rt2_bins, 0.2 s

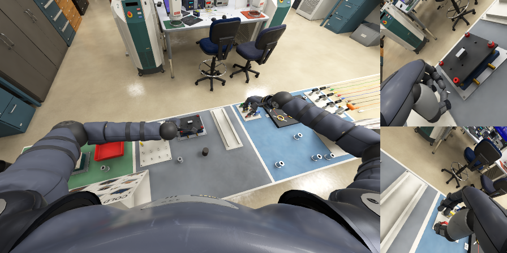R 576 -337 152, 0 0 -100, 97 24 0, 25, tips 15 27 125, 24 67 126, 6 66 125, -10 40 66, -22 39 60. L 465 69 107, 0 1 -100, -100 1 0, 0, tips 17 -35 106, 19 -55 108, 6 -44 69, -10 -41 61, -22 -40 55. Base. Head 0 59. Camera 118 0 734, 52 0 -85, -1 -100 0

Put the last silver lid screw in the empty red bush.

0 128 128 128 128 128 128 188 128 128 128 128 128 128 128 128 128 128 128 128 128 128 128 142 119 125 128 128 128 255 128 128 128 128 128 128 128 128 128 128 128 128 128 128 128 128 128 128 128 128
